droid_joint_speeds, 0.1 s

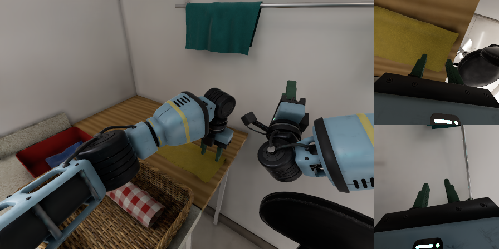R joints 134 24 -132 110 -7 -100 34, 628 -182 1208, 90 -23 38, -36 10 93, 36. L joints 99 -3 -70 49 66 -98 24, 603 6 965, 2 3 -100, -41 -91 -4, 45. Torso joints 459. Base. Head 10 35. Camera 168 15 1393, 81 14 -57, 17 -99 0

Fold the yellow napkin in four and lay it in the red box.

[0.00, 0.00, 0.00, 0.00, 0.00, 0.00, 0.00, 0.67, -0.04, -0.03, -0.01, -0.01, -0.02, 0.03, 0.02, 0.59, 0.000, 0.000, 0.000, 0.00, 0.00, 0.00]
